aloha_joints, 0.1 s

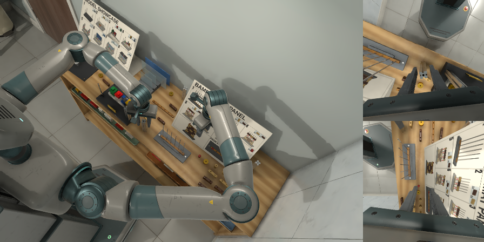R joints 120 66 -112 111 -77 91 -28, 525 -410 209, 0 0 -100, 95 -31 0, 40. L joints 92 0 -96 102 -89 83 -56, 463 -131 80, 0 0 -100, -38 93 0, 40. Torso joints 629. Base. Camera 73 -467 1141, 42 15 -89, 50 -86 9
[1.614, -0.008, -1.681, 1.778, -1.552, 1.456, -0.973, 0.32, 2.092, 1.143, -1.949, 1.941, -1.344, 1.586, -0.493, 0.31, 0.629, 0.000, 0.000, 0.000]

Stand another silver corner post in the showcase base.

[1.614, -0.010, -1.681, 1.776, -1.550, 1.458, -0.973, 0.13, 2.092, 1.143, -1.949, 1.941, -1.344, 1.586, -0.493, 0.31, 0.629, 0.000, 0.000, 0.000]
